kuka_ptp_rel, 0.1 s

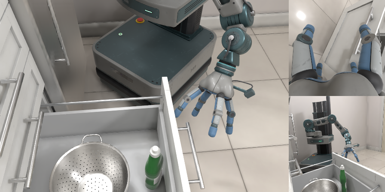R joints -3 -101 72 77 48 24 133, 355 463 198, 67 11 -74, 48 -82 31, 160, tips 0 -93 158, 93 0 158, 0 89 159, -93 0 158. Torso joints 228. Camera 828 617 882, -49 -41 -77, -64 77 0

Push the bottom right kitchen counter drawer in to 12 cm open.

PTP_REL {A1 1.45, A2 -0.52, A3 -0.44, A4 1.13, A5 -0.42, A6 -1.05, A7 -0.05}
